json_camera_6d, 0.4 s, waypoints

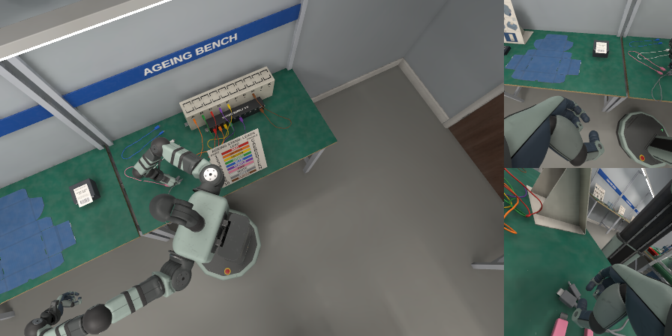R -451 71 1733, 9 10 99, 86 49 -13, 9, tips 15 24 90, 15 54 92, 6 36 62, -8 34 55. L -728 545 1256, 66 0 75, 73 24 -65, 9, tips 14 -24 90, 14 -55 92, 5 -36 62, -9 -34 55. Base. Camera 2523, 2 -30 -95
{"right": {"position": [-0.451, 0.071, 1.733], "rotation": [0.502, -0.864, 0.042, 0.860, 0.494, -0.129], "gripper": 0.009, "thumb": [0.015, 0.024, 0.090], "index": [0.015, 0.054, 0.092], "middle": [0.006, 0.036, 0.062], "ring": [-0.008, 0.034, 0.055]}, "left": {"position": [-0.728, 0.545, 1.256], "rotation": [0.178, -0.971, -0.159, 0.726, 0.238, -0.646], "gripper": 0.009, "thumb": [0.014, -0.024, 0.090], "index": [0.014, -0.055, 0.092], "middle": [0.005, -0.036, 0.062], "ring": [-0.009, -0.034, 0.055]}, "base": [0.000, 0.000, 0.000]}

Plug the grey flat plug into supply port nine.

{"right": {"position": [-0.435, 0.054, 1.775], "rotation": [0.472, -0.876, -0.098, 0.867, 0.482, -0.129], "gripper": 0.009, "thumb": [0.014, 0.024, 0.090], "index": [0.014, 0.054, 0.092], "middle": [0.005, 0.036, 0.061], "ring": [-0.008, 0.034, 0.055]}, "left": {"position": [-0.728, 0.545, 1.256], "rotation": [0.178, -0.971, -0.158, 0.726, 0.238, -0.646], "gripper": 0.009, "thumb": [0.014, -0.024, 0.090], "index": [0.014, -0.055, 0.091], "middle": [0.005, -0.036, 0.062], "ring": [-0.009, -0.034, 0.055]}, "base": [0.000, 0.000, 0.000]}
